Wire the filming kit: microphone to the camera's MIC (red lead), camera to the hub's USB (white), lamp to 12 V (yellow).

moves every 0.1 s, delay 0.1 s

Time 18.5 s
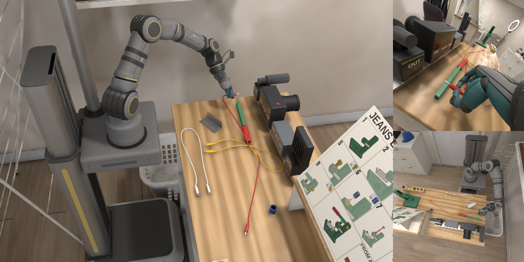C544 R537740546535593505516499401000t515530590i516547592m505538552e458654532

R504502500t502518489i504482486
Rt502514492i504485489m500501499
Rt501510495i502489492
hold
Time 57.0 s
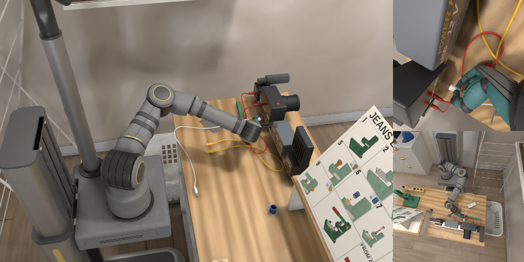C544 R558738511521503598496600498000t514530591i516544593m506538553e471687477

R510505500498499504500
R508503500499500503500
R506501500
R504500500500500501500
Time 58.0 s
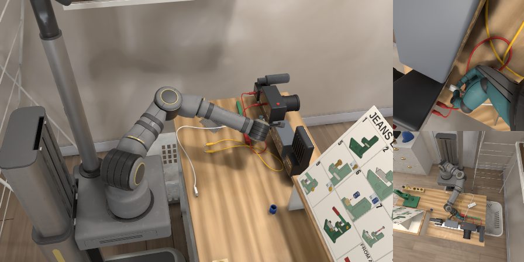C544 R562740512519506598491599496000t514530591i516544593m506538553e477689475

R503499500
R503499500
R503500499
R503499499499499504500
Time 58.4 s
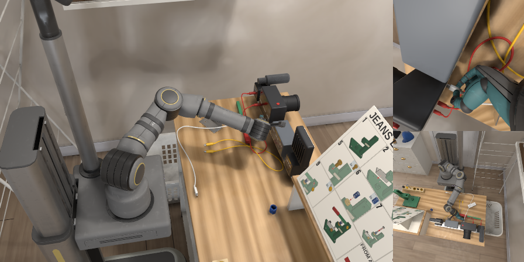C544 R562740512519506598491599496000t514530591i516544593m506538553e478689475

R504498498499498507500e511504495
R504497498499498508500
R505498499
hold
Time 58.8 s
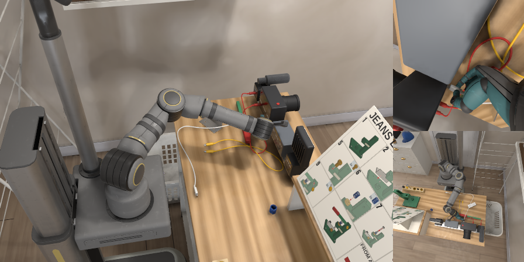C544 R562739512517508598485599494000t514530591i516545593m506538553e480690474

hold
hold
hold
hold
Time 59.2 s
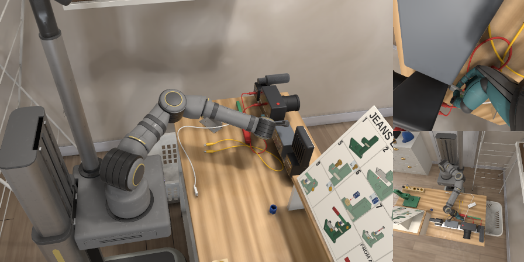C544 R563739512516509598483598494000t513530590i516544593m506538553e481690473

hold
R505499498500500501500
R506499497
R507499497
R507499498500501501500
R507499498
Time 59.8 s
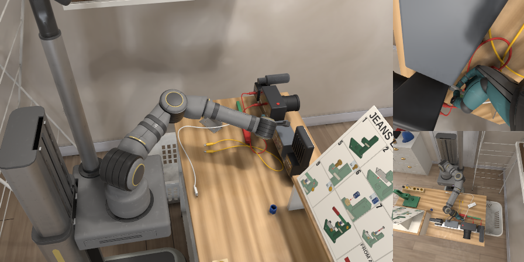C544 R563739512516509598482598494000t513530590i516545593m506538553e482690473

hold
hold
Rt508522485i507478478
hold
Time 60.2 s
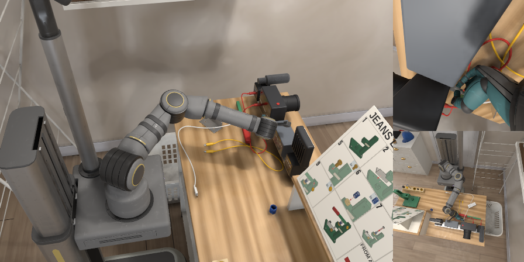C544 R564739512517509598481598494000t512530590i516545593m506538553e483690473

hold
R506499499
R508499499
R509499499
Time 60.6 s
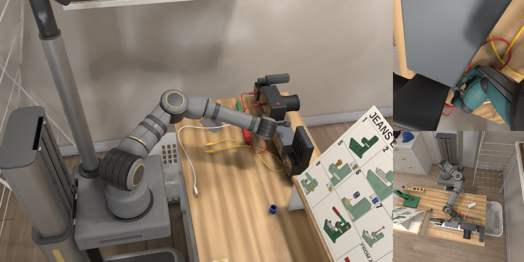C544 R564739512517509598481598494000t512530590i516545593m506538553e483690473

R510499499
Rt506522484i506478479
hold
hold
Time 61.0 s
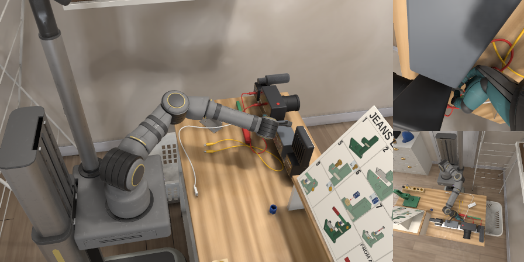C544 R565739512516509598481598494000t512530590i516545593m506538553e483690472

R502499498
R499500498500500499500t505517489i505482485
R498500499t501506497i501493496
Rt500499500i500501500
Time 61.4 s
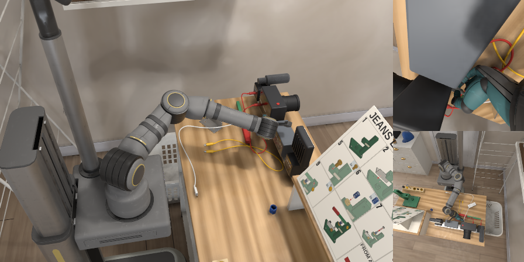C544 R565739512517509598481598494000t512530590i516545593m506538553e483690472

Rt500499500
Rt500498500i500502500
Rt500497500i500503500
Rt500494500i499507499m500500501
